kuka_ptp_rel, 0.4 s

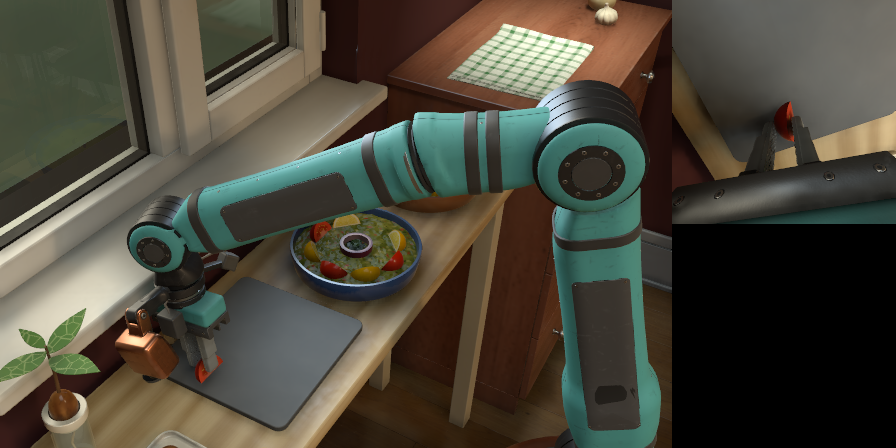R joints -33 9 106 4 74 -69, 570 354 29, -16 -3 -99, -97 -19 16, 21. Camera -127 819 885, 54 -59 -60, -73 -68 0

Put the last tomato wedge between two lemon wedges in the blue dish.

PTP_REL {A1 -0.06, A2 -0.39, A3 -0.80, A4 -0.13, A5 1.15, A6 0.21}
GRIP(18.2)
